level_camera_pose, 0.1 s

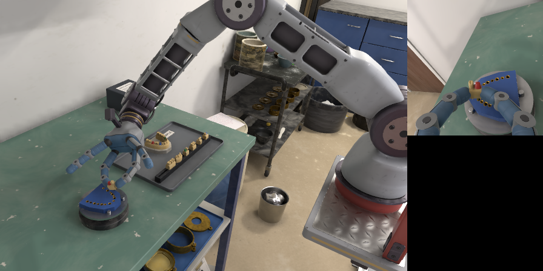R -166 491 596, -11 32 -94, -92 33 22, 126, tips 18 -101 129, 18 103 128, -18 13 147, -18 -13 147. Camera 588, 5 52 85, 100 -9 0
R458623399489532406408533522126t500500500i500500500m500500500r500500500

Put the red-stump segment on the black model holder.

R455623395486517402402513516126i500500499m500484493r500516493
